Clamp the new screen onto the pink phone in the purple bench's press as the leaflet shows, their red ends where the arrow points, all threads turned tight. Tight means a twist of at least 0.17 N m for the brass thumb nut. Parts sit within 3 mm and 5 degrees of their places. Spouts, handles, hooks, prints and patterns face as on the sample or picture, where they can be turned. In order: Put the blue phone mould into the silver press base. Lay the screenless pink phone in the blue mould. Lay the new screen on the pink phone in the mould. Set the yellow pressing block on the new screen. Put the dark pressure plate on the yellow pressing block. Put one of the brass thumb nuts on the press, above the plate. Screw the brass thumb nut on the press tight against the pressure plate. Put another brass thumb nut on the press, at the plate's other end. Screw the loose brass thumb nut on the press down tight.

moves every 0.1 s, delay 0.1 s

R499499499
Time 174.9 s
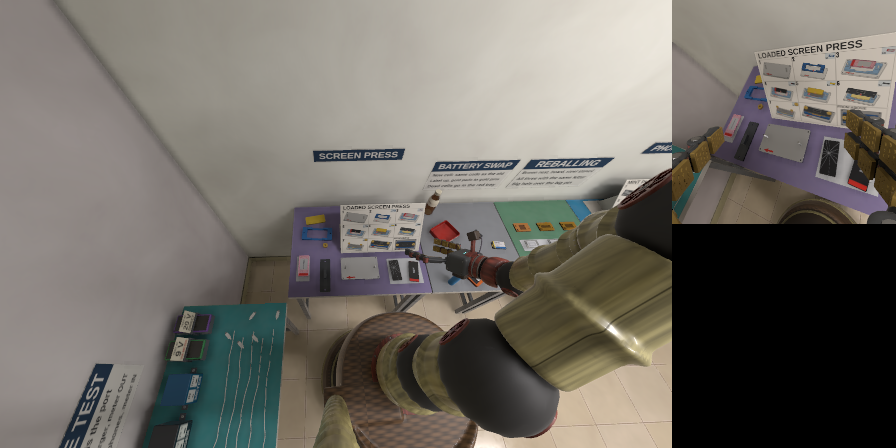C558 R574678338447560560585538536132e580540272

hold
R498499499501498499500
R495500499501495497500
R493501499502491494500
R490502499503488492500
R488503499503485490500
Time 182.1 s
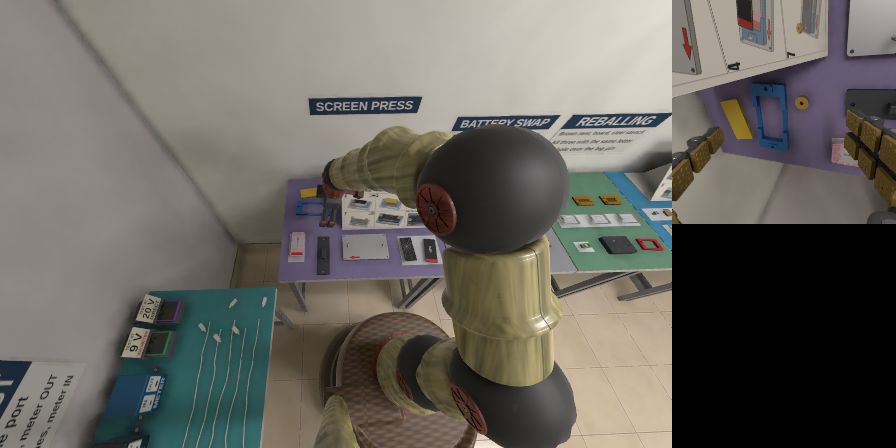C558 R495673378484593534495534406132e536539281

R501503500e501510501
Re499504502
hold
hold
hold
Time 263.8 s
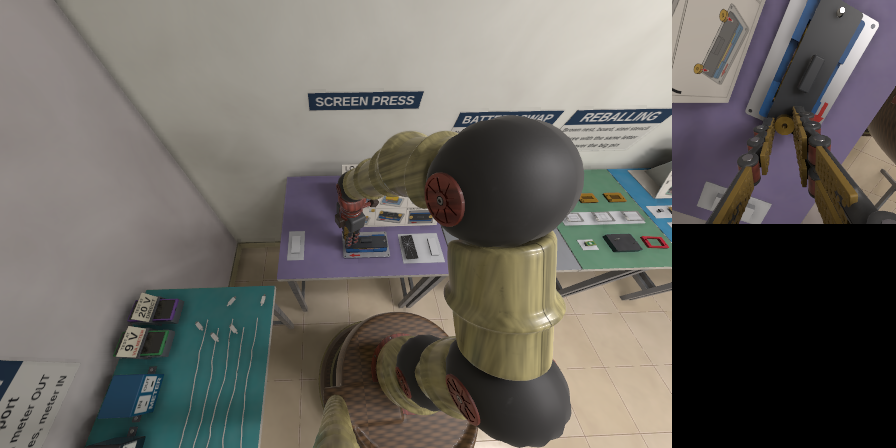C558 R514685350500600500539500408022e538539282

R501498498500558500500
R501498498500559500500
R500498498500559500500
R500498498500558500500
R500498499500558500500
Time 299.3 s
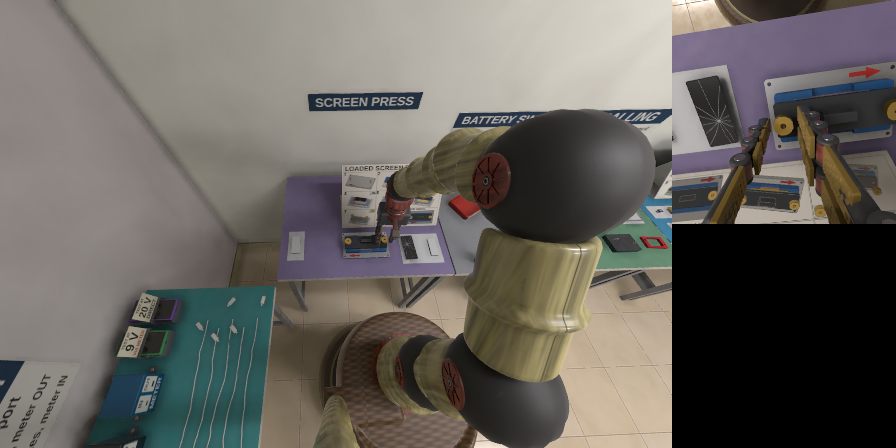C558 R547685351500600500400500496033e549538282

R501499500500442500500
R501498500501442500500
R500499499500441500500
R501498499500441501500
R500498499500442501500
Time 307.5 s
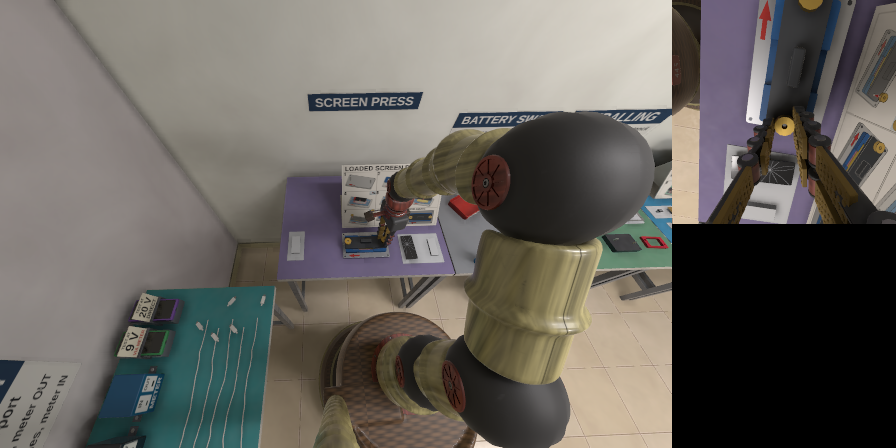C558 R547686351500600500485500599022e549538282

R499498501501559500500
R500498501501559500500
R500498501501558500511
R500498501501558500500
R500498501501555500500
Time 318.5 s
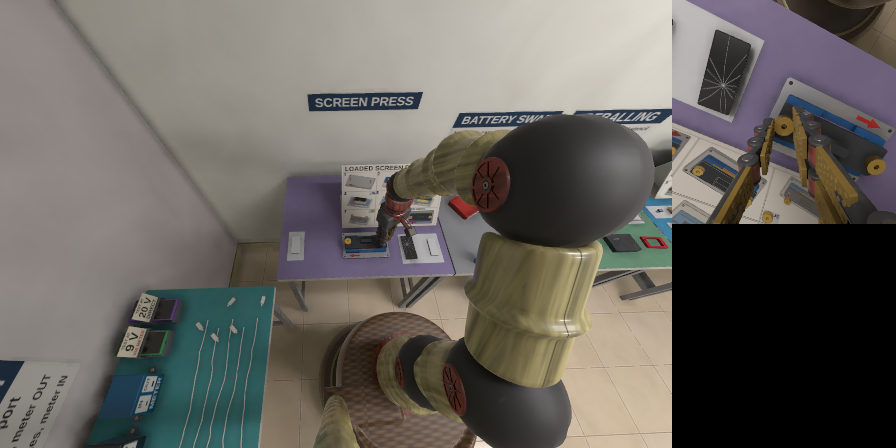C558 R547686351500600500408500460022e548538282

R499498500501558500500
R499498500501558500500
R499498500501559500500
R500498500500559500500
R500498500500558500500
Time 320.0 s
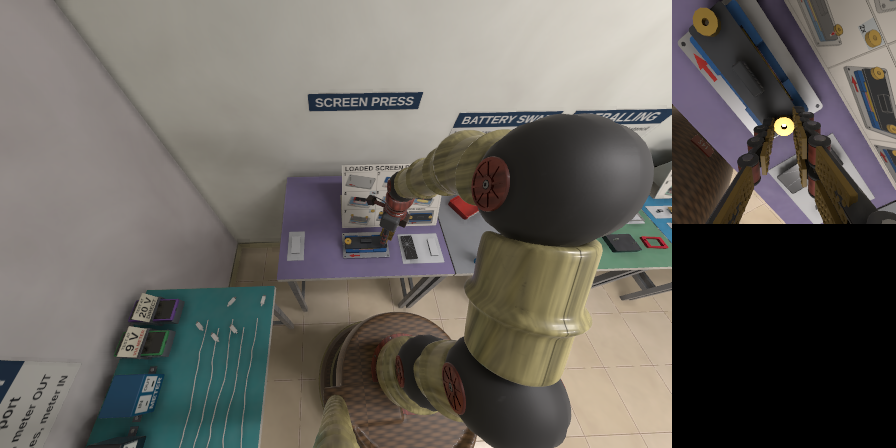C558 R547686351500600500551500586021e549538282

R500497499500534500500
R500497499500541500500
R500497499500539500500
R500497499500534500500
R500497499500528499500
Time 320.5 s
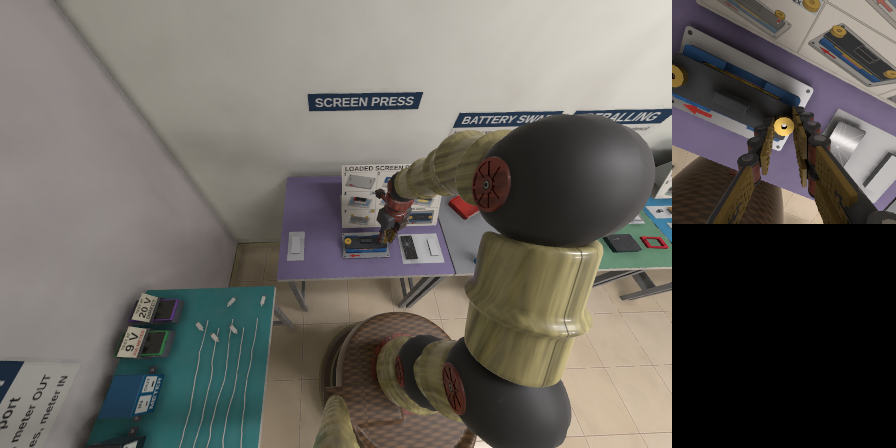C558 R547686351499600500592501540021e549538282

R500497499500517499500
R500497499500507500500
hold
hold
R500497499500500500511
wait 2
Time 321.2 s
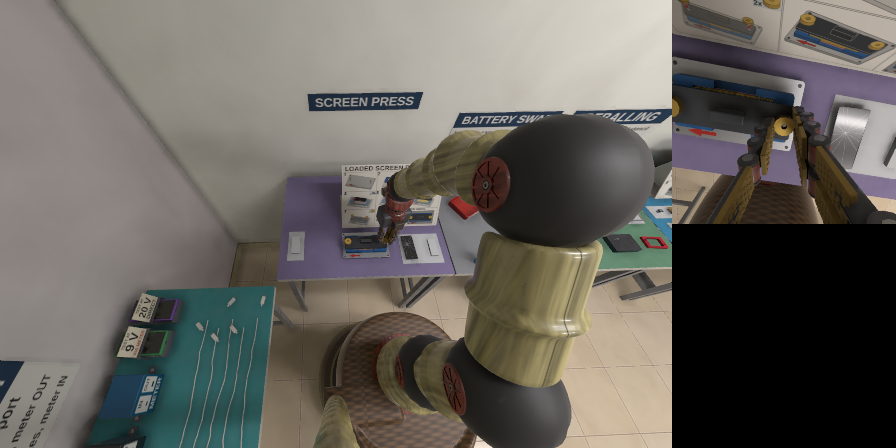C558 R547686351500600500597500525021e549538282

hold
hold
R500498499
hold
hold
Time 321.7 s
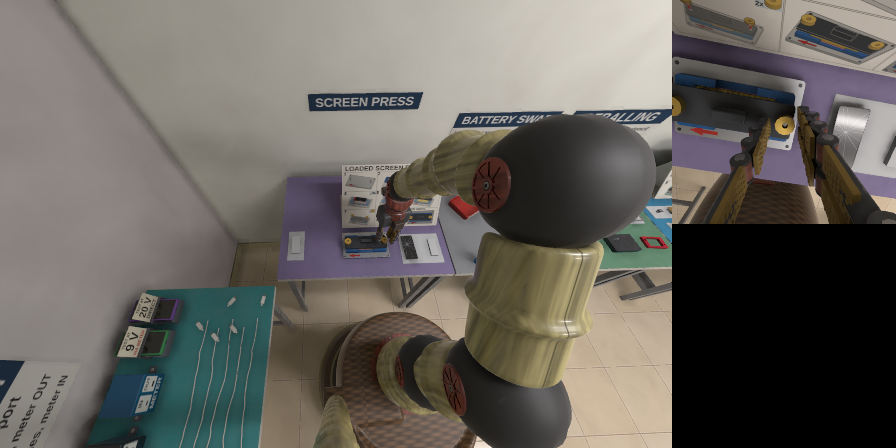C558 R547685351500600500597500525033e549538282

hold
hold
R501499499500479500500
R501499499500457501500
R500499499500447501500
R500498500500447500500
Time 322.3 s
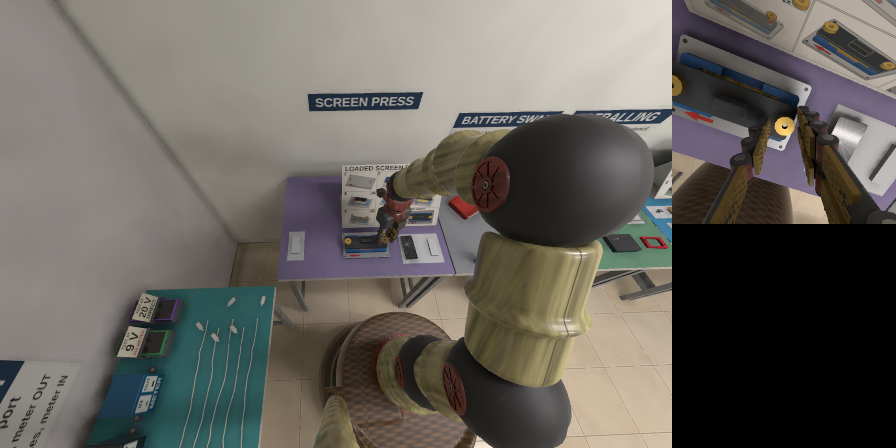C558 R547686351500600500580500560033e549538282

R501498499500446500500
R501498499500446501500
R501499499500447501500
R501499500500447500500
R501499499500446500500
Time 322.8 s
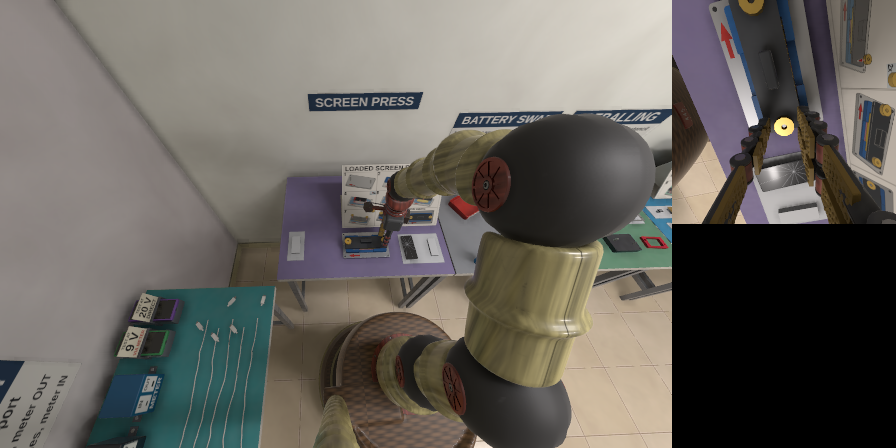C558 R547686351500600500507500600033e549538282

R500498499500446501500
R500498499500446501500
R501498500500447500500
R501499499500447500500
R501499499500447501500
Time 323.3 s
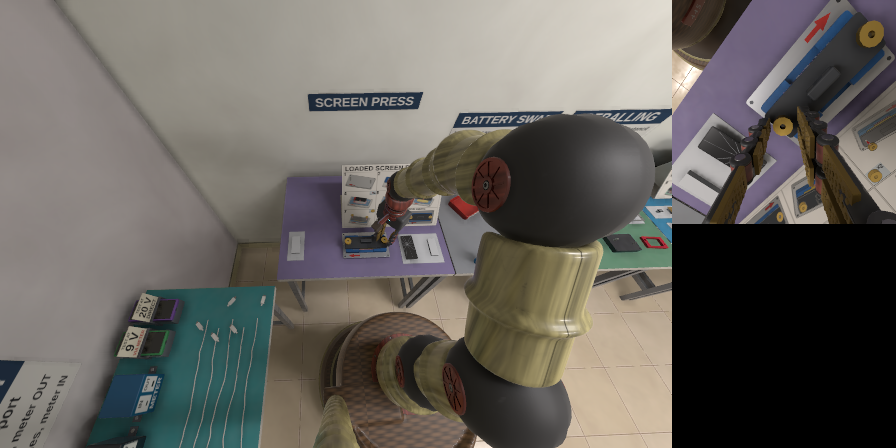C558 R547685351500600500417500555033e549538282

R501499499500446501500
R501498499500446500500
R500499499500446500500
R500499499500447500500
R501499500500447501500
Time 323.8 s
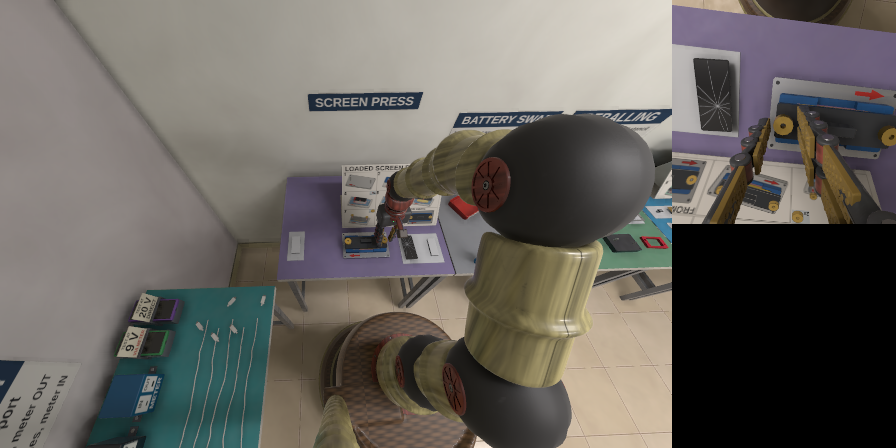C558 R547686351500600500407500463033e549538282

R501498500500446501500
R501498499501446500500
R501498499501447500480
R500499499500447500500
R500499500500453500500
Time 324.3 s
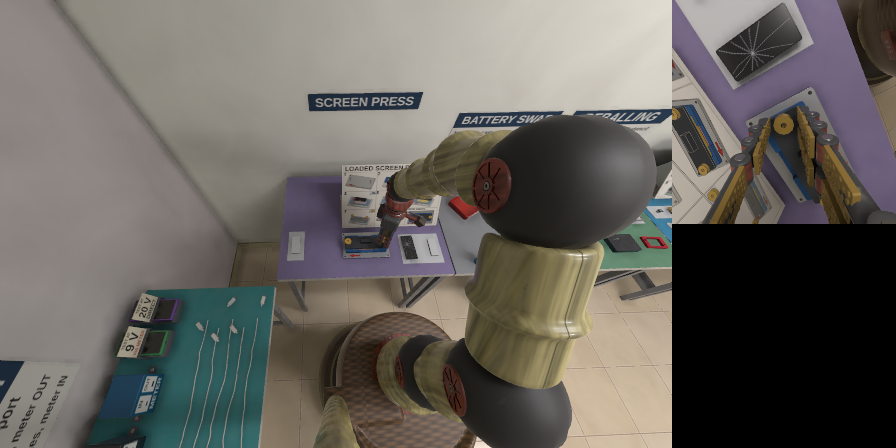C558 R547686351500600500467500406033e549538281

R501499499500489500500
R501498499500528500500
R501498499500549500500
R501498499500553500500
R501498499500554500500
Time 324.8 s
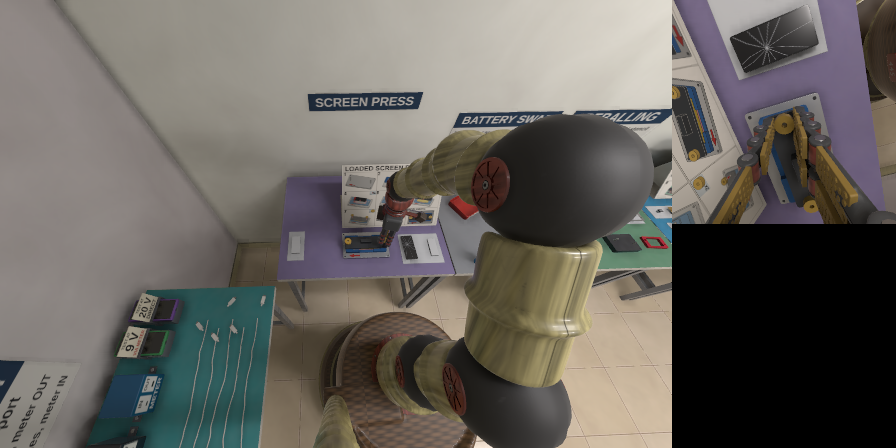C558 R547686351500600500468500405022e549538282

R500498498500554500500
R500498498500554500500
R499498499500554500500
R499498500500554500500
R499498500500554500500
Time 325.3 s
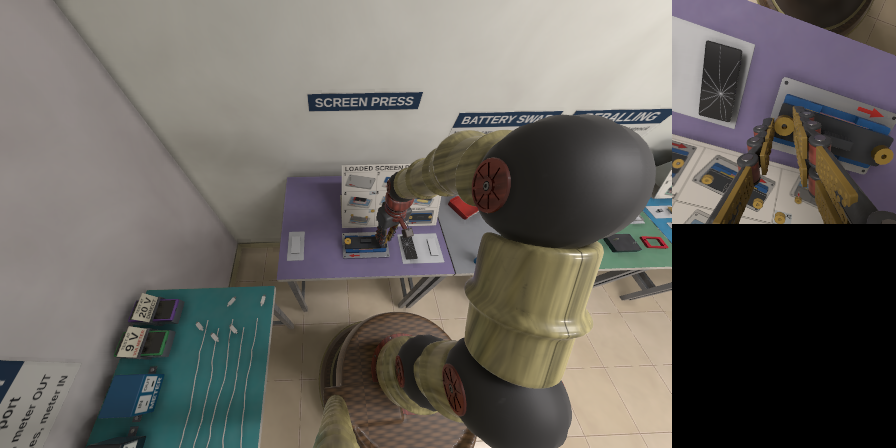C558 R547686351500600500404500471022e549538282

R500498500501554500500
R500498500501555500500
R499498499501554500500
R499498500500554500500
R500498500500554501500
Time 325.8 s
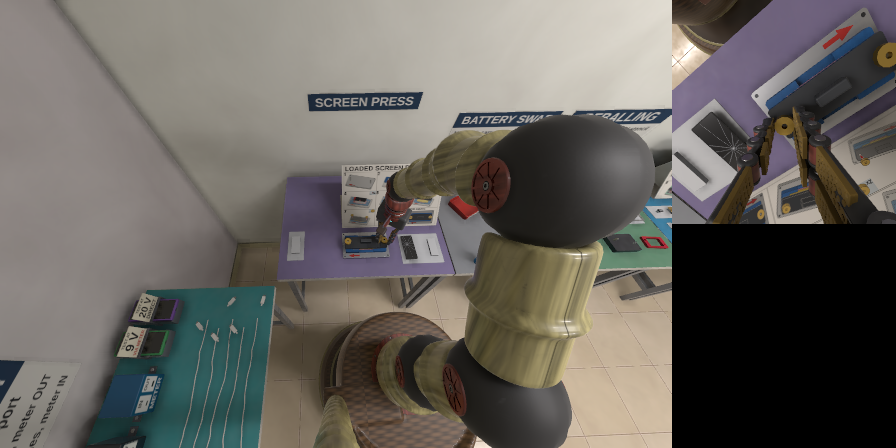C558 R547686351501600500427501569022e549538282

R500499500501555501500
R499499500501554500500
R499498500500554500500
R500498500500554500500
R501498499501551500500
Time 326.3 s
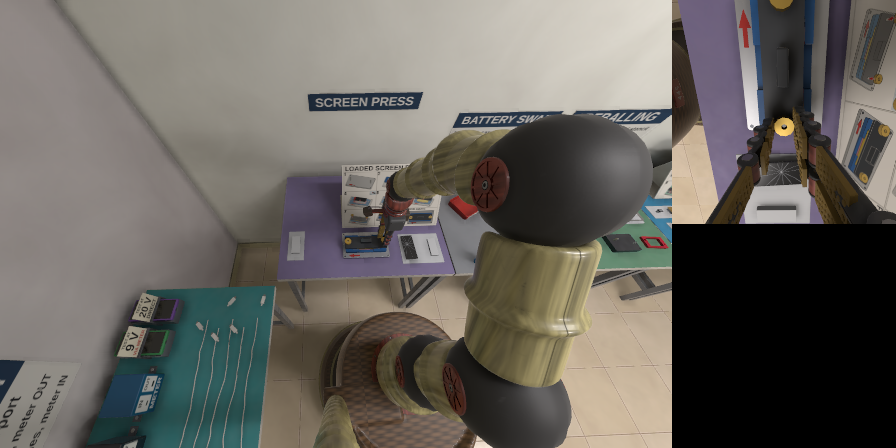C558 R547686351500600500504500600022e549538282

R501498499501533500500
R500498500500513500500
hold
hold
R500498500501518500500
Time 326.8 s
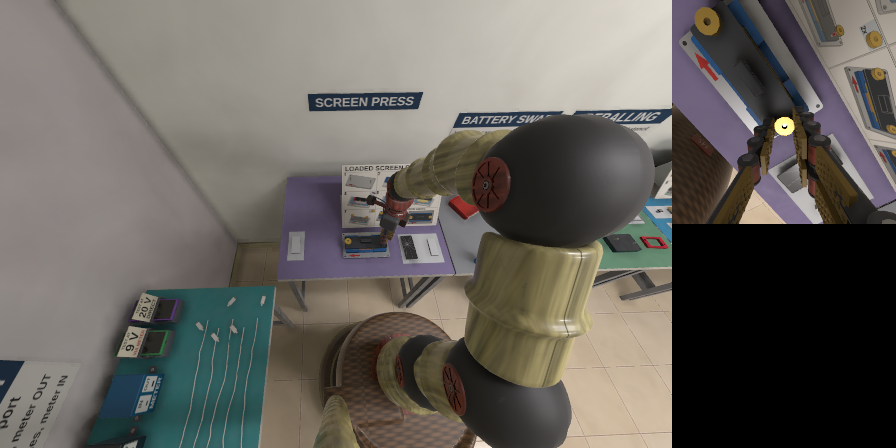C558 R547686351500600500550500586021e549538282

R500498500501535500500
R500499500500541500500
R501499499500539500500
R501499498500536500500
R501499498500530500500
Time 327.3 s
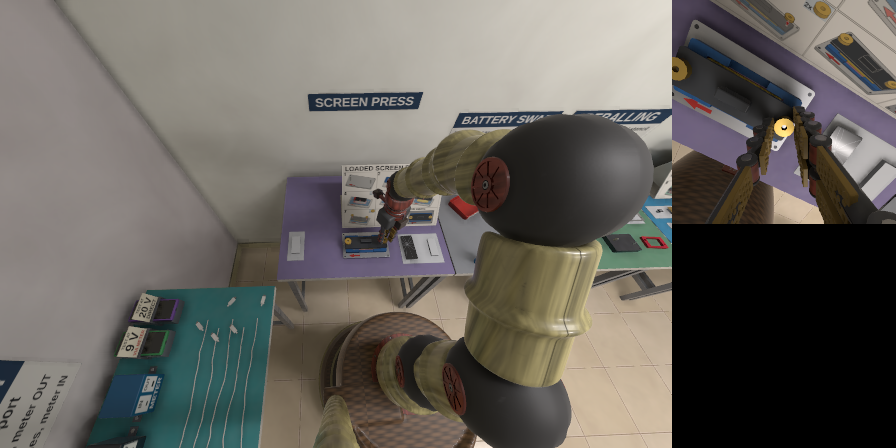C558 R547686351500600500586500551023e549538282

R500499499500517500500
hold
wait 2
R500498499500500500511
hold
hold
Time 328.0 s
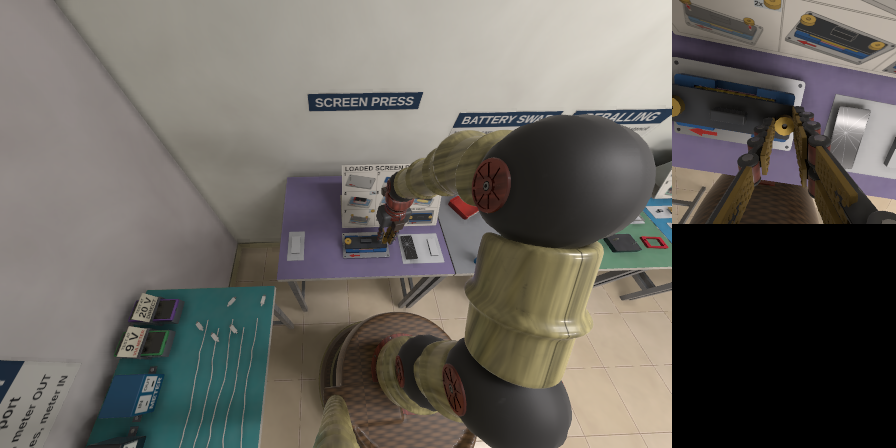C558 R547686351500600500597500525021e549538281

hold
hold
hold
R501499500
hold
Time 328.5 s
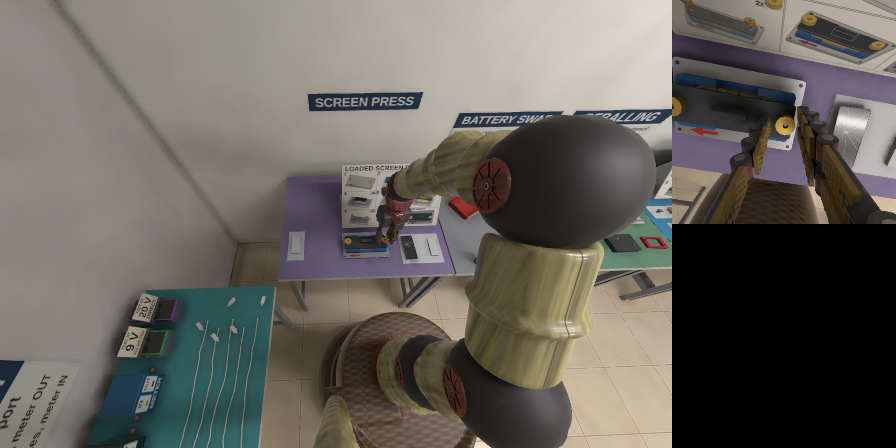C558 R547685351500600500597500525033e549538282

hold
hold
R501487499
R501474497501500500516
R501461491506500500500
R501456481512500501500
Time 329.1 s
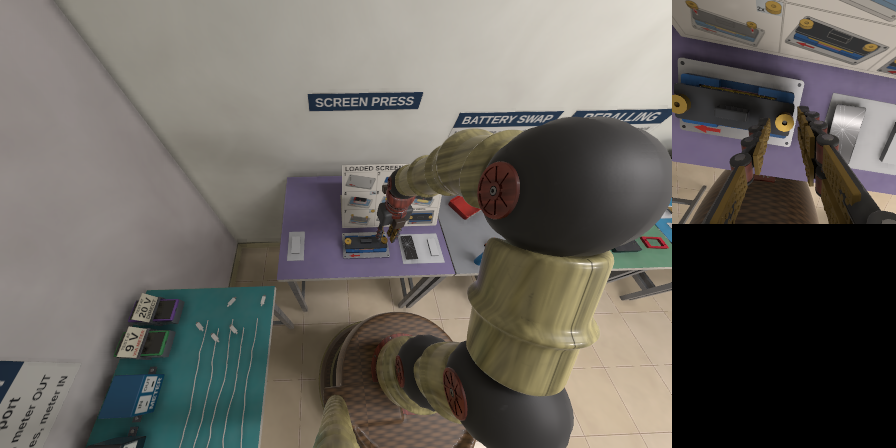C558 R547679350500600501597500525033e549535272

R501455474518500501500
R501460469520500500500
R501466470518500500500
R501472474514500501500
R502478480508500501500
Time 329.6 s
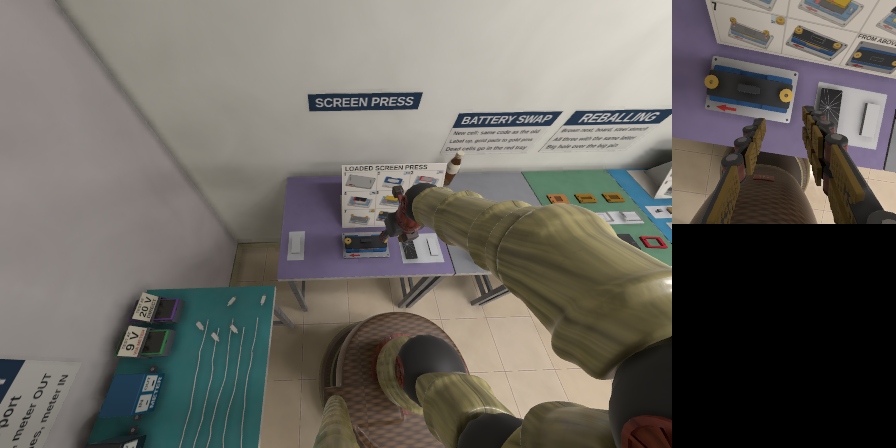C558 R547660339500595530597493524048e550532235

R502484486504500500500
R501490493
hold
hold
hold
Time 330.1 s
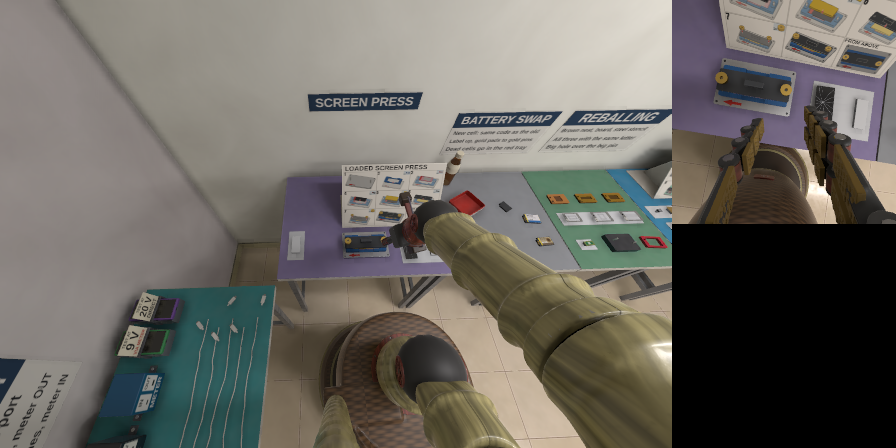C558 R547653332499593538597491524049e550535218

R501499499
hold
hold
hold
hold
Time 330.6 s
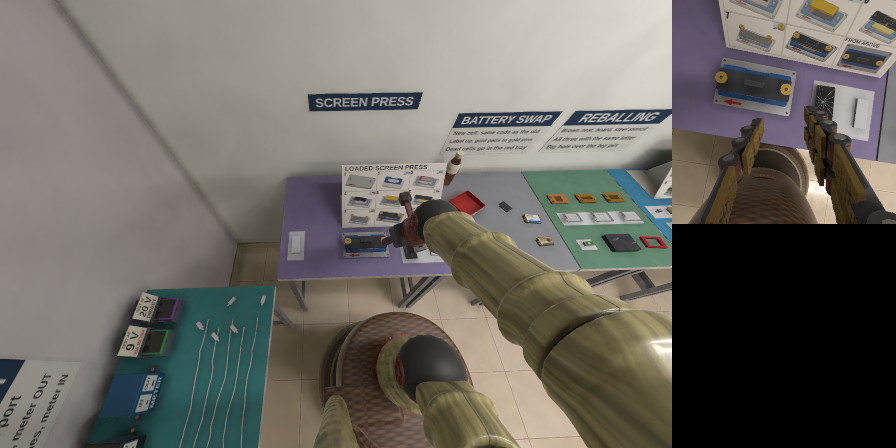C558 R547654332499593538597491524049e550535218

hold
hold
hold
hold
hold
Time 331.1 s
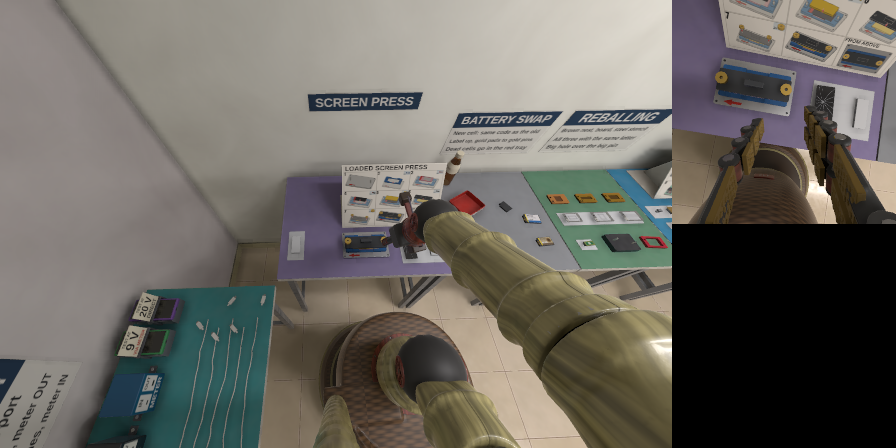C558 R547654332499593538597491524049e550535218

done
